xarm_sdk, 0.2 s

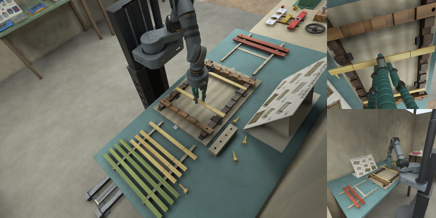R 462 -78 61, 0 0 -100, -86 -50 0, 30. Base. Camera 898 -584 869, -53 33 -78, 70 69 -18
arm.set_servo_cartesian([461.6, -77.7, 61.0, -180.0, 0.2, -59.7])
arm.set_gripper_position(197)
base.move(0.0, 0.0, 0.0)

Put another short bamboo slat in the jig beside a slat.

arm.set_servo_cartesian([457.2, -27.7, 62.0, -179.9, 0.4, -59.7])
arm.set_gripper_position(132)
base.move(0.0, -0.1, 0.0)
